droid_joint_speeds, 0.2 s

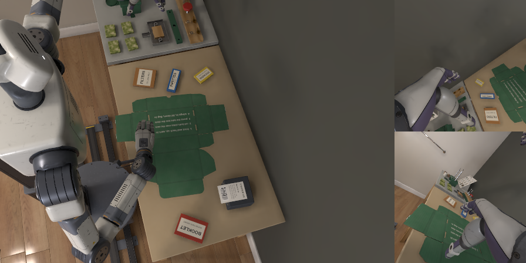R joints -3 27 -41 112 63 -41 -53, 319 38 917, 10 44 -89, 20 87 45, 96, tips 15 -12 123, 21 106 124, 4 106 125, -13 107 122, -28 104 102. L joints 87 76 -48 128 85 -98 48, 427 316 1350, 0 0 -100, -100 0 0, 96, tips 15 12 123, 21 -106 124, 4 -106 125, -13 -107 122, -28 -104 102. Torso joints 866. Base. Camera 293 -519 2268, 18 35 -92, 96 -28 8

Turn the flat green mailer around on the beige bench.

[0.01, 0.00, 0.00, -0.01, 0.02, 0.00, -0.01, 0.00, 0.000, 0.000, 0.000, 0.000, 0.000, 0.000, 0.000, 0.000, 0.000, 0.000, 0.000, 0.000, 0.000, 0.000, 0.000, -0.37, -0.20, -0.20, 0.22, -0.45, 0.48, 0.16, 0.02, 0.000, -0.020, 0.005, 0.000, 0.025, 0.005, 0.000, 0.025, 0.000, 0.000, 0.025, 0.000, 0.000, 0.015, 0.010, 0.000, 0.000, 0.000, 0.00]
